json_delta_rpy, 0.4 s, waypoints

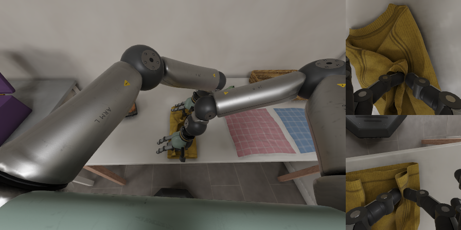R 364 6 36, -1 31 -95, -4 95 31, 0, tips 0 -11 143, 23 78 145, 0 7 144, -23 78 145. L 575 -61 43, 12 24 -96, -40 -88 -26, 0, tips 0 11 144, 23 -83 143, 0 -6 145, -23 -87 141. Base. Camera 130 2 612, 61 3 -79, 4 -100 0

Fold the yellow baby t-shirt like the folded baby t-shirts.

{"right": {"position": {"x": 0.3, "y": -3.0, "z": -1.7}, "rotation": {"roll": -3.1, "pitch": 0.0, "yaw": 0.0}, "thumb": {"thumb_x": 0.0, "thumb_y": 1.5, "thumb_z": -1.0}, "index": {"index_x": 0.0, "index_y": 6.5, "index_z": -3.5}, "middle": {"middle_x": 0.0, "middle_y": -3.5, "middle_z": -2.0}, "ring": {"ring_x": 0.0, "ring_y": 6.5, "ring_z": -3.0}}, "left": {"position": {"x": 2.0, "y": 10.0, "z": -2.7}, "rotation": {"roll": -2.5, "pitch": 1.2, "yaw": 0.0}, "thumb": {"thumb_x": 0.0, "thumb_y": -2.5, "thumb_z": -2.0}, "index": {"index_x": 0.0, "index_y": -6.5, "index_z": -4.5}, "middle": {"middle_x": 0.0, "middle_y": 3.5, "middle_z": -3.0}, "ring": {"ring_x": 0.0, "ring_y": -5.5, "ring_z": -4.0}}, "base": {"forward": 0.1, "left": 0.2, "turn_left": 0.0}}
